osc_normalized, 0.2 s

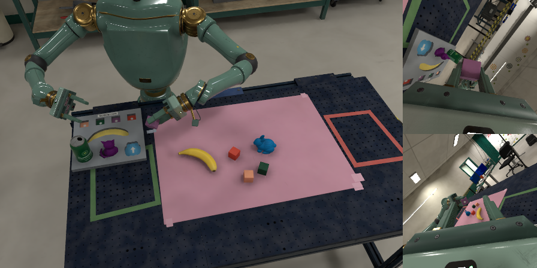R 583 -123 255, 43 90 9, 74 -30 -60, 59. L 589 140 227, 44 -82 -37, 42 -17 89, 35. Base. Camera 1405 399 1170, -63 -6 -77, -9 100 -1

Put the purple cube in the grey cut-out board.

[0.103, 0.176, -0.009, 0.088, -0.029, 0.061, -0.08, 0.092, -0.227, 0.046, -0.160, 0.131, 0.087, 0.56, 0.000, 0.000, 0.000]
